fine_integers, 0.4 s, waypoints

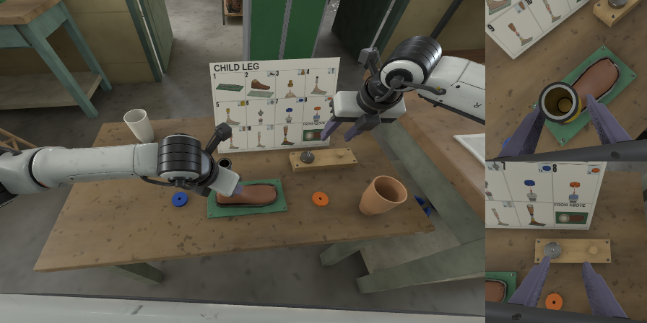R 549 -240 178, 34 0 -94, 0 -100 0, 55. L 428 58 100, 38 -18 -91, -43 -90 0, 66. Base. Head 2 53. Camera 144 3 576, 61 2 -79, 4 -100 0
54857,-23964,17770,-30931,18,-5477,5465,42779,5840,9997,29062,-6637,6364,6628,0,0,0,400,9184

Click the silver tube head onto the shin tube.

57245,-21585,12219,-31078,-981,-4304,7165,40213,7785,15855,29095,-6481,6295,6628,0,1,-2,404,9172
